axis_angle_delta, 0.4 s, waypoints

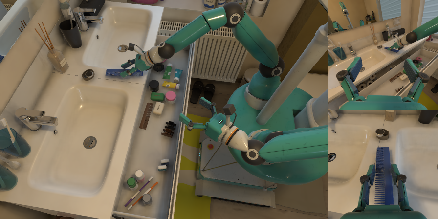R 735 -79 971, 83 13 -55, 16 -99 0, 39. L 418 192 1158, 83 -56 -7, -56 -80 -22, 96. Camera 441 586 1792, 8 -51 -86, -99 -16 0

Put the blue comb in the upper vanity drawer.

right position: -0.9 0.0 2.2; rotation: -0.71 0.22 0.66 0.1; gripper: 0.0
left position: 0.0 0.0 0.0
